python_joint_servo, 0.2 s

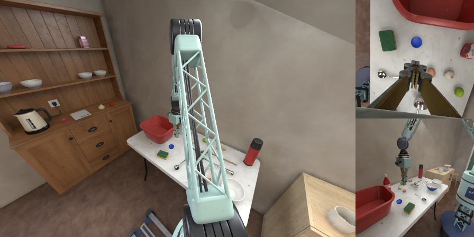R joints 45 43 108 0 29 -45, 557 -521 930, 0 0 -100, 0 -100 0, 0. Torso joints 181. Base. Camera 35 139 1633, 52 -67 -53, -79 -61 0
arm.servo_j([0.779, 0.742, 1.890, -0.002, 0.509, -0.779])
arm.gripper.move(0.000)
torso.move(0.181)
base.move(0.000, 0.000, 0.000)

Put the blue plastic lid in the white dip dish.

arm.servo_j([0.780, 0.740, 1.894, 0.002, 0.506, -0.783])
base.move(0.037, -0.001, 0.000)
